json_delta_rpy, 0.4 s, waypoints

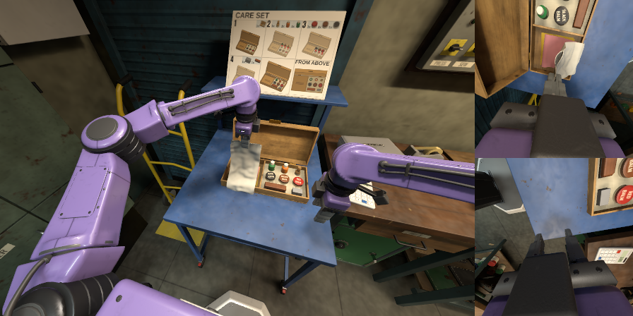R 422 -151 968, 0 0 -100, 100 1 0, 44. L 591 120 1035, 15 0 -99, -99 -2 -15, 2. Base. Camera 129 22 1412, 69 20 -69, 27 -96 0

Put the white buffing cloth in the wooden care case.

{"right": {"position": {"x": -0.1, "y": 0.2, "z": -0.2}}, "left": {"position": {"x": 79.3, "y": 1.4, "z": -50.9}, "rotation": {"roll": 0.2, "pitch": -5.4, "yaw": 0.0}, "grip": 0.01}, "base": {"forward": 0.1, "left": 0.0, "turn_left": 0.0}}
